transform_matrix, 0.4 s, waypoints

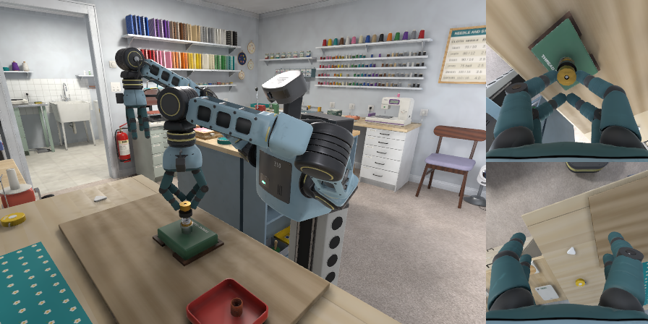R 522 -205 209, 0 0 -100, 0 100 0, 112, tips 19 -66 131, 19 66 131, -19 66 131, -19 -66 131. L 476 167 110, 0 0 -100, 95 -31 0, 20, tips 19 18 130, 19 -19 130, -19 -8 127, -19 7 127. Base. Camera 618 721 384, -44 -84 -31, -89 46 1
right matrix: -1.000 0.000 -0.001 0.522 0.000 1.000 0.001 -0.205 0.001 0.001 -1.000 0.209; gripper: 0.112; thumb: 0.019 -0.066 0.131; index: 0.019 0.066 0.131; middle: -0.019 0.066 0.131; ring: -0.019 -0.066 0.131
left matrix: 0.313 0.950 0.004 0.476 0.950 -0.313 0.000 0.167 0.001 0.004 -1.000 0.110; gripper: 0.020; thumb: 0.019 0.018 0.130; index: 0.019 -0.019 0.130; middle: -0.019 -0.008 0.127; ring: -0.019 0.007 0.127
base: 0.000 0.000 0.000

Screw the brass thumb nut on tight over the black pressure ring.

right matrix: -1.000 0.000 0.000 0.522 0.000 1.000 0.001 -0.205 0.000 0.001 -1.000 0.209
left matrix: 0.988 0.156 0.001 0.463 0.156 -0.988 -0.001 0.181 0.001 0.002 -1.000 0.110; gripper: 0.005; thumb: 0.019 0.010 0.128; index: 0.019 -0.007 0.126; middle: -0.019 -0.007 0.127; ring: -0.019 0.006 0.127
